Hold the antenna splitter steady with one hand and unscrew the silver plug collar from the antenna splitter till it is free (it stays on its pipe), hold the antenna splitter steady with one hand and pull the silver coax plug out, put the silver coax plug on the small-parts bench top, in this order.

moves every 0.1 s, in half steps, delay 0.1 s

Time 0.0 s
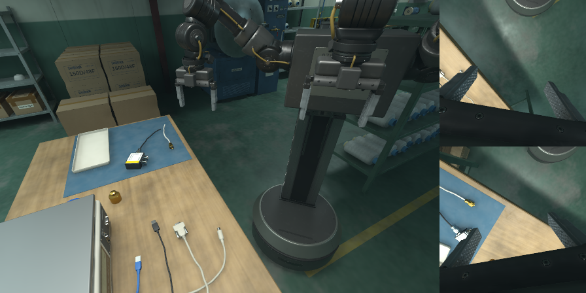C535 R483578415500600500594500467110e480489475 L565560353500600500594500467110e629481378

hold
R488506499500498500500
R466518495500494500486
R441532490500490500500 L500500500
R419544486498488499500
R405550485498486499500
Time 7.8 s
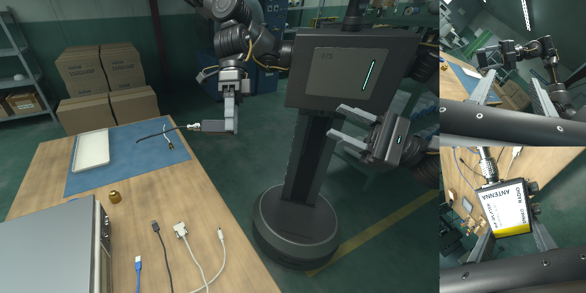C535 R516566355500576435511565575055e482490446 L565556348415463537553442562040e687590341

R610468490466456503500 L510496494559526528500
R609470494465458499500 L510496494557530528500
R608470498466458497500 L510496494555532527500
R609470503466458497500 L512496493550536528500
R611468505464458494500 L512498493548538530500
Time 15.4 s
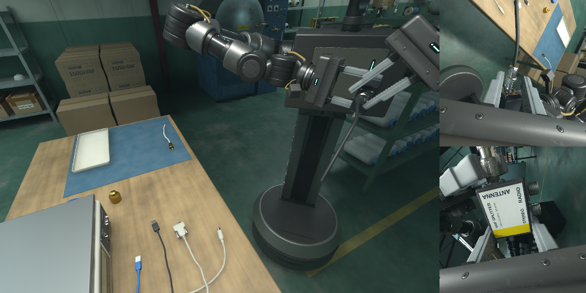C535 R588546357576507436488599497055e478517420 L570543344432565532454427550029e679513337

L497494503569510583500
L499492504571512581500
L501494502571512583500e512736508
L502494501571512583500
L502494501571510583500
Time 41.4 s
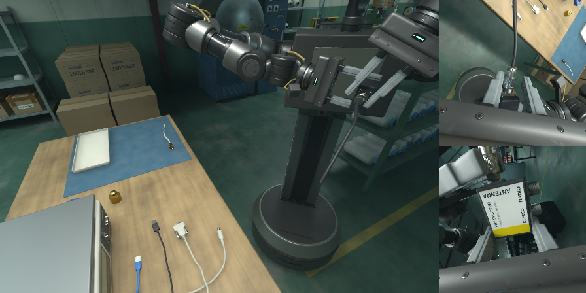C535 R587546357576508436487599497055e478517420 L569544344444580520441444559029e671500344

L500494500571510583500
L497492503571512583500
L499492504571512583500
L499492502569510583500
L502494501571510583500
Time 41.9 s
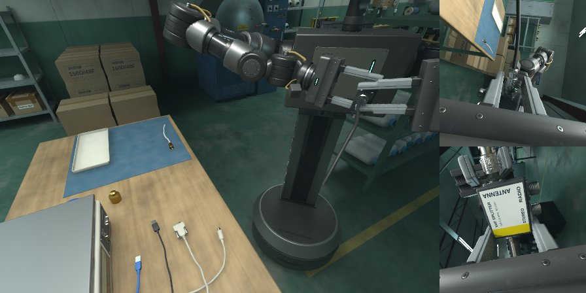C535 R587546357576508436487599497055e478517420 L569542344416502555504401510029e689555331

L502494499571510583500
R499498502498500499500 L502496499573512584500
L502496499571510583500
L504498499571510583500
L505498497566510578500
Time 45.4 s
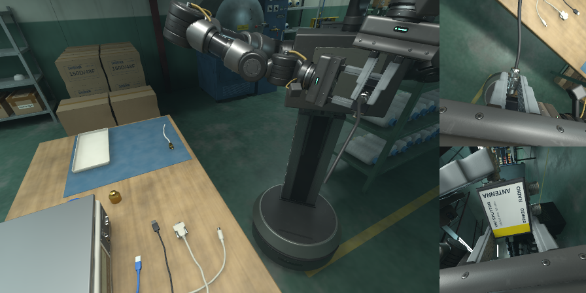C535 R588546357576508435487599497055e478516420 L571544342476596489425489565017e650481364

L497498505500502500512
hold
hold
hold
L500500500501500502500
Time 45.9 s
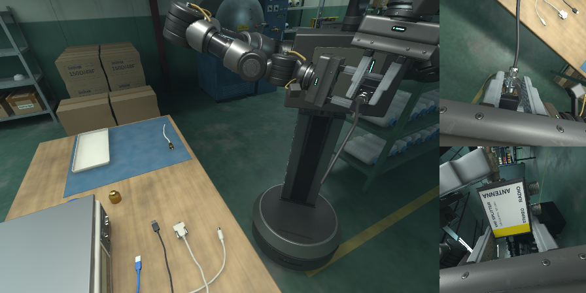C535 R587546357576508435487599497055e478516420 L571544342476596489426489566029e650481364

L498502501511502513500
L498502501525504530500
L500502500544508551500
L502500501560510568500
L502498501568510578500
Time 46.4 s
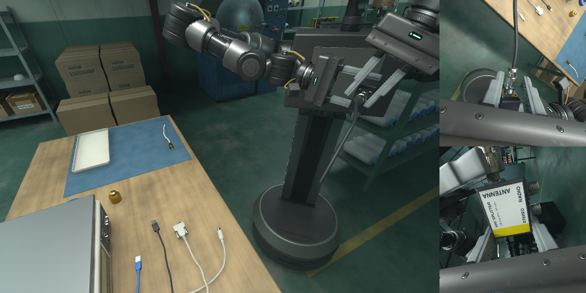C535 R587546357576508435487599497055e478516420 L569544343447583517439449561029e669497346

R502500499498498499500 L500494500571510581500e624704409
L497492503571510583500
R495498503498500499500 L497492503571512583500
L499492502569512583500
L502494501571510583500
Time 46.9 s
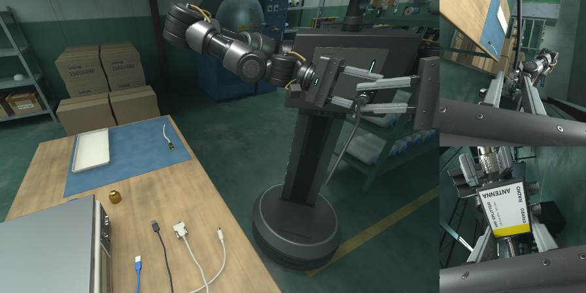C535 R587546357576507436488599497055e478517420 L569542344416508554500401514029e689551331

L504494501571510583500
L504494499571510583500
L502494499571510583500
L502498499573512584500
L505498497567510580500
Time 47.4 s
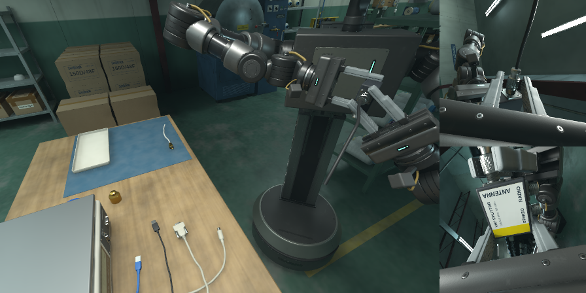C535 R587546357576507436488599497055e478517420 L570541343441431542556428460029e676596343

L505498497561508573500
L504500499550506559500
L504500501536504543471
L502500499520502524500
L502500499509502511500
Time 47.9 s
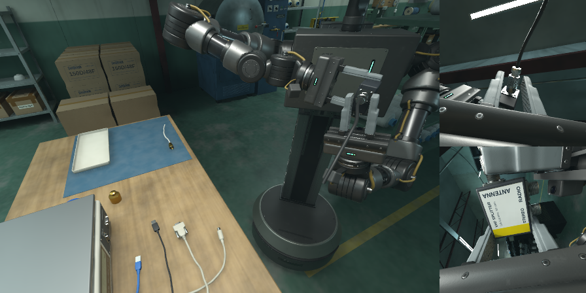C535 R587546357576507436488599496055e478517420 L571541343487401506576487436028e640621377

R502500499
hold
hold
hold
L499498502491498489500
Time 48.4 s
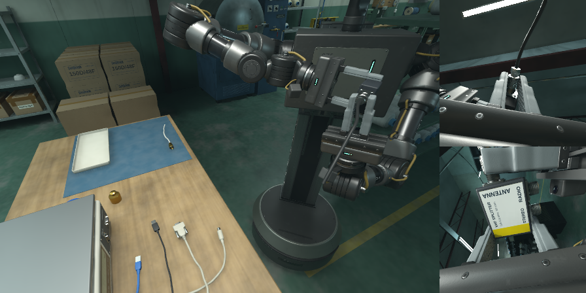C535 R587546357576507436488599497055e478517420 L571541342489401504576489436017e639622378

L499498502476496473500
L499500502457494451500
L499500504444492433500
L497502503435490425500
L497502505434490422500e650332367
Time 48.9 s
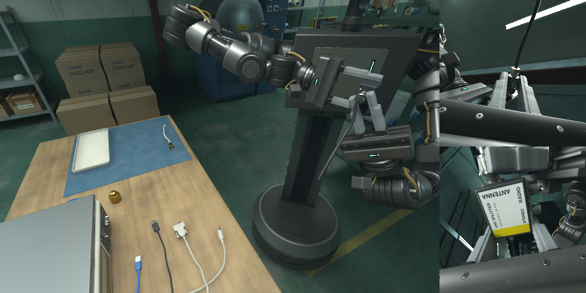C535 R588546357577507436487599496055e478517420 L570541343447424537562436455017e668606350

L497504505432490422500
L497504503432490422500
L498506501434490422500
L499506502436490423500
L500506500434490422500
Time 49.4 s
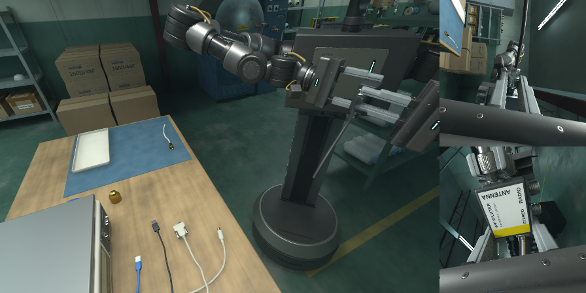C535 R588546357577506436488599496055e478518420 L569543344416503554504401511017e689554331

L502506501434490422500
L502506499434488422500
L502504499435488420500
L502504499434490422500
L502502501437490425500
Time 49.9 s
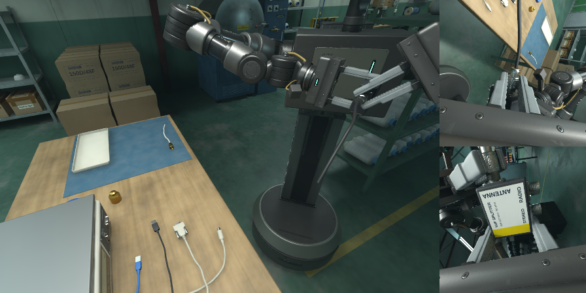C535 R587546357576507435488599496055e478517420 L570544343442579521443442558017e672500343

L502502499445492435500
L502500501458494449500e387412604
R502500499 L502502499473496468500
hold
L502502501
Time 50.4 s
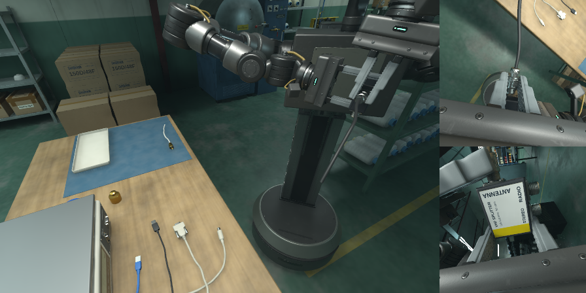C535 R587546357576507436488599496055e478517420 L570544342476596489425489565017e650480364

hold
hold
hold
L497500505500502500512
hold
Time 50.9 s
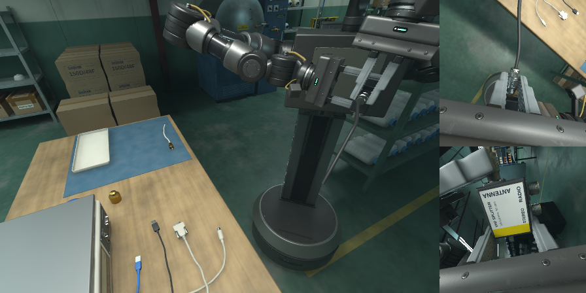C535 R587546357576507435488599496055e478517420 L571544342476596489426489566017e650480364

hold
hold
L500500500506500508500
L498500501521502522500
L498500501536506543500
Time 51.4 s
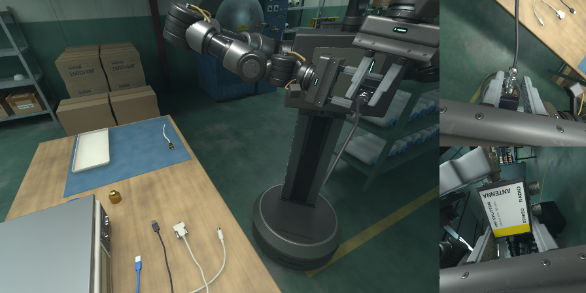C535 R587546357576507436488599496055e478517420 L570544343469595495427480566029e654483360

L500500500554510562500
L502498501565510575500
L502496501569510581500
L498492501571510583500
L497492503571510583500
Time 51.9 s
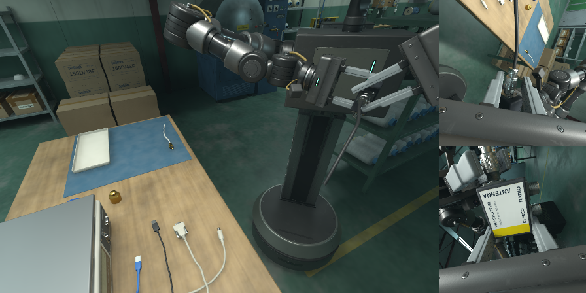C535 R588546357576507436487599497055e478517420 L570544343427557537460420545029e679512337

L499492502571512583500e543730479
L502492501571512583500e509732505
L502492499571510583500
L502496499571510583500
L502494499570510585500
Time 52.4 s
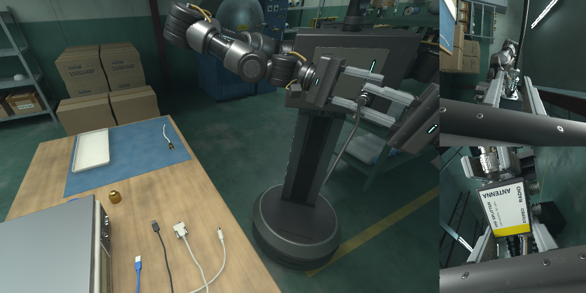C535 R588546357576507436488599497055e478517420 L569541343425461553535408481029e683580336

L502496499570510585500
L505498497569510581500
L505498497565510575500
L505500497557508565500
L504500499543506549500
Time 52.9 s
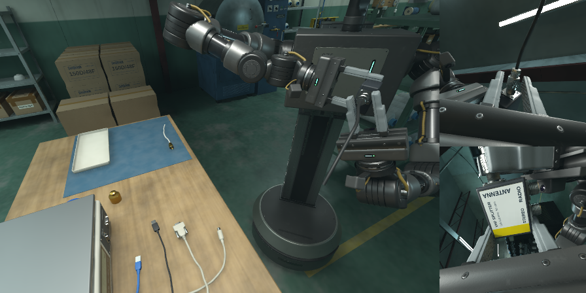C535 R587546357576507436488599497055e478517420 L570541342474405517574470440029e649618367

L502500501528502533471
L502500501
L502500499504500507500
hold
L500500500495500495500
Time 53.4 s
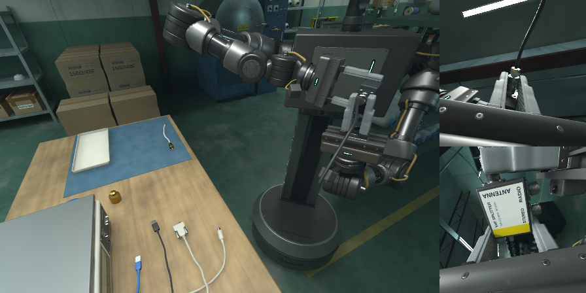C535 R587546357576507436488599497055e478517420 L571541342489401504576489436017e639621378

L497500503481498478500
L497500503465496460500
L499500502450492441500
L500500500439490427500
L498502501434490422500
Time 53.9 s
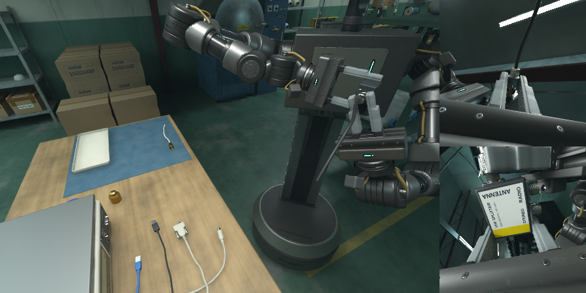C535 R588546357577507436488599496055e478517420 L570541343452419534565441452017e665608353

L495504505434490422500
L493504504432490422500
L495506503432490422500
L498506499432488422500
L501506498434488422500
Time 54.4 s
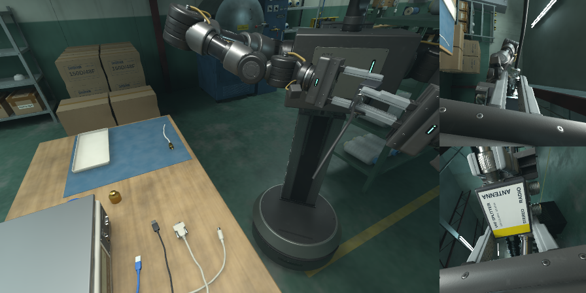C535 R587546357577507436488599496055e478518420 L569542343417496555509401506017e688558332

L499504498434488422500e485268508
L499504498434488422500
L499504498434488422500
L501504496434488422500
L501504496435490425500
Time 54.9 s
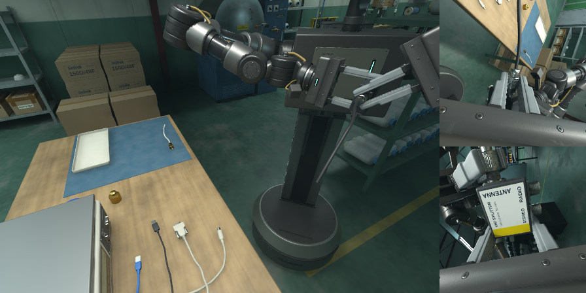C535 R587546357576507435488599496055e478517420 L569544342438575525446437555017e675503342

L501500496440490430500
L502500501453492444500
L500498500467494460500
L500500500482498481500
hold
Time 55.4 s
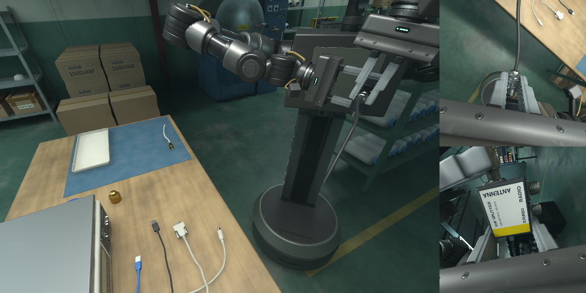C535 R587546357576507436488599496055e478517420 L570544341476596490425488566017e649481364

hold
hold
hold
hold
hold
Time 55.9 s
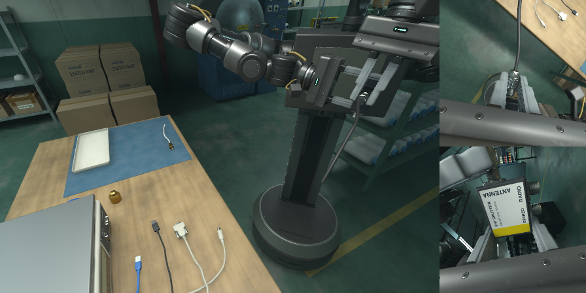C535 R587546357576507436488599496055e478517420 L570544341475596489426488566017e649481364

hold
L502500501500500500510
L501500502500500500509
L499498502
hold
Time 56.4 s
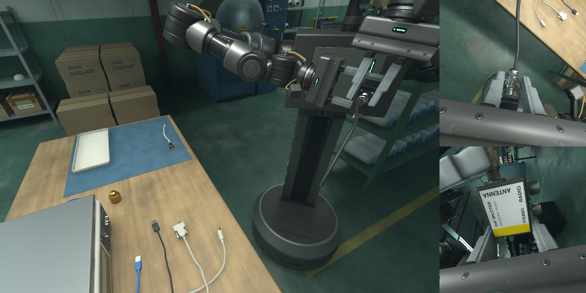C535 R587546357576507436488599497055e478517420 L570544342475596489426488566026e649481364

hold
L497500495
L494500492
L492500492
L492500492
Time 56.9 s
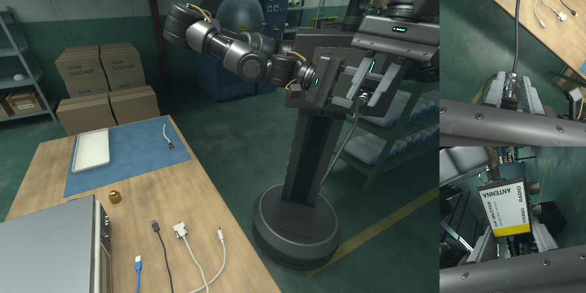C535 R587546357576507436488599497055e478517420 L569544340475596489426488566026e648481365

L494500492
L494498492
L492498492
L492498492
L496498493
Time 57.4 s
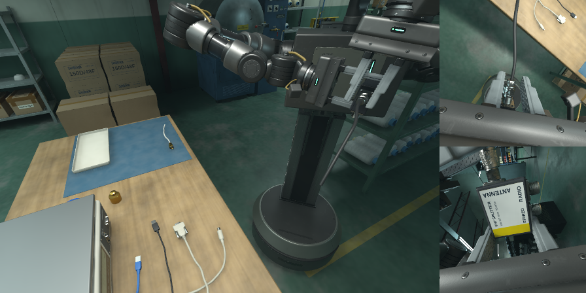C535 R587546357576507436488599497055e478517420 L567544338475596489426488566026e645482365

L499498498
hold
L499500502500500500474
hold
L500500500
hold
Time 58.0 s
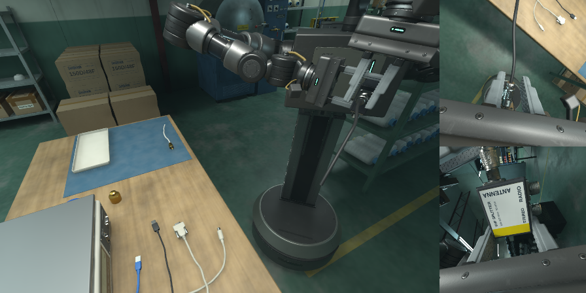C535 R587546357576507436488599497055e478517420 L566544337475596489426488566014e644482365

hold
L500498500
L497498497
L493498494
L492498490
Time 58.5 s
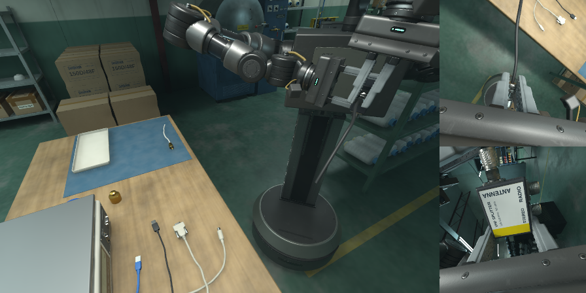C535 R587546357576507435488599496055e478517420 L566543337476596490426488566013e643482366

L491498487
L491498487
L492498490
L494498492
L492498492
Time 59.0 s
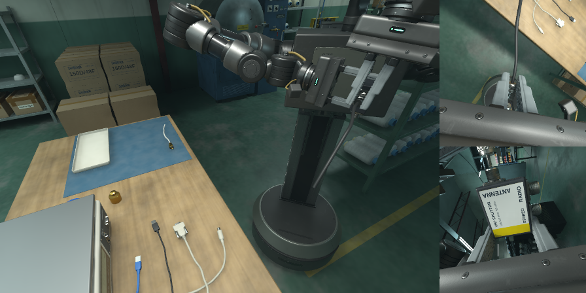C535 R587546357576507436488599496055e478517420 L564543335475596490426488566013e640483366

L492498492
L492498492
L494498492
L495500495
hold
